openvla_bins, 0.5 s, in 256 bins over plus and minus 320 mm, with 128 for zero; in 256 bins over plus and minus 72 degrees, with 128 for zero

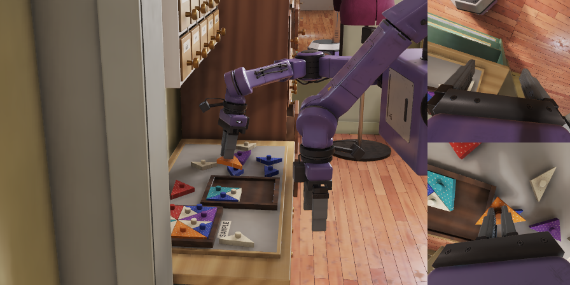R 40 32 1794, -14 96 25, -34 -29 89, 15. L 211 151 1294, 2 95 31, 2 30 -95, 94. Base. Camera 666, -2 -95 -31

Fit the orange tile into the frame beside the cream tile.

142 144 79 128 103 120 34 128 128 128 128 128 128 255 128 128 128
